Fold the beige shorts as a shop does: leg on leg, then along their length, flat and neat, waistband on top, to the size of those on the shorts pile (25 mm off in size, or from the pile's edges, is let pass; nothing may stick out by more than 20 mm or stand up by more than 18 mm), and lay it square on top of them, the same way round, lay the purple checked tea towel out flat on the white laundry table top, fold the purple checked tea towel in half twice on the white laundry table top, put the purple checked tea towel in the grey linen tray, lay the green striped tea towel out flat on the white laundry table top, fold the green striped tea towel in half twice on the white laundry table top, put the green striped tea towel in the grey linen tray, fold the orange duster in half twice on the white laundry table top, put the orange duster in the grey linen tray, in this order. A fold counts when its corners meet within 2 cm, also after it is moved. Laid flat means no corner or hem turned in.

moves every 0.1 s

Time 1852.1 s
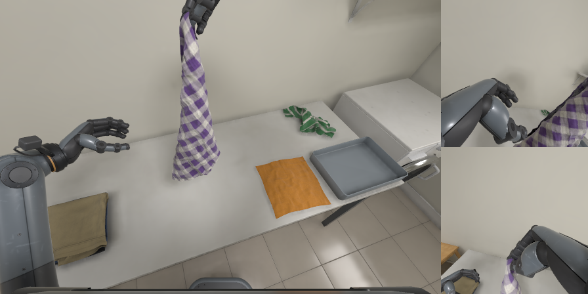C552 R485536357439577481470500595000t514540624i524548624m506550626r487547621e574482272 L436596337586542528531500405051t517487624i527419624m506419624r484419621e425621224 E500552

hold
hold
hold
hold
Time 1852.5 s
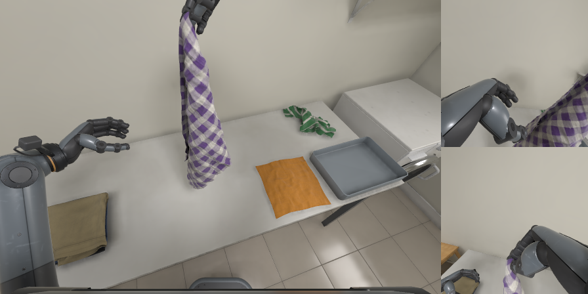C552 R485536357439577481470500595000t514540624i524548624m506550626r487547621e574482272 L436596337586542528531500405051t517487624i527419624m506419624r484419621e425621224 E500552

hold
hold
hold
hold
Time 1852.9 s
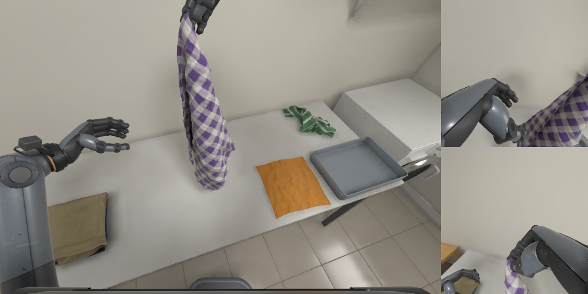C552 R485536357439577481470500595000t514540624i524548624m506550626r487547621e574482272 L436596337586542528531500405051t517487624i527419624m506419624r484419621e425621224 E500552

hold
hold
hold
hold
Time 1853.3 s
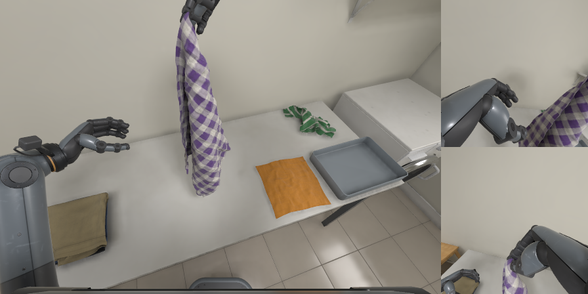C552 R485536357439577481470500595000t514540624i524548624m506550626r487547621e574482272 L436596337586542528531500405051t517487624i527419624m506419624r484419621e425621224 E500552

hold
hold
hold
hold
